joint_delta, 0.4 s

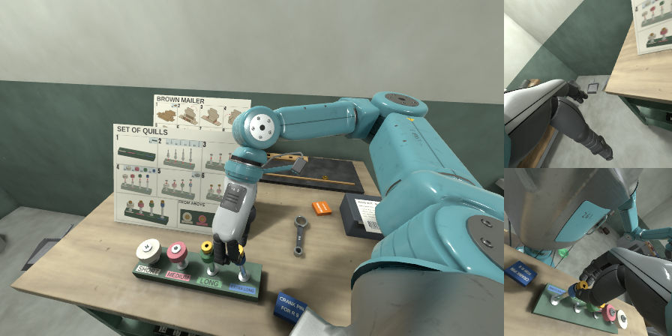R joints 112 70 -94 135 125 -66 -50, 311 -182 980, 0 0 -100, -32 95 0, 15, tips 16 29 124, 24 59 126, 7 60 126. L joints 63 41 -30 122 46 -109 45, 516 236 1001, 0 0 -100, -100 0 0, 96, tips 15 12 123, 21 -106 124, 4 -106 125. Torso joints 240. Base. Head -46 36. Camera 157 -62 1310, 56 -58 -59, -72 -70 0

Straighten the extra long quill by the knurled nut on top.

R498521504500507485483485t501507498i500498500m500496498 B500500500 E501500
